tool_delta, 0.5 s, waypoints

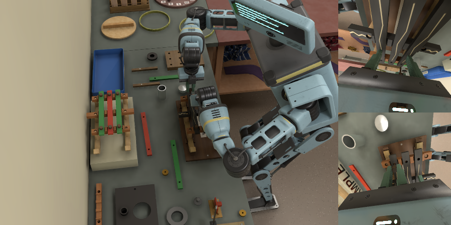R 78 1329 1234, 0 100 0, 99 0 12, 13. L 123 1358 1167, -6 86 51, -99 0 -12, 66. Base. Camera 1459, -1 77 64, 100 2 0

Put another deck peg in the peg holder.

R613514482499500500487 L508500513501502500501 B500500500
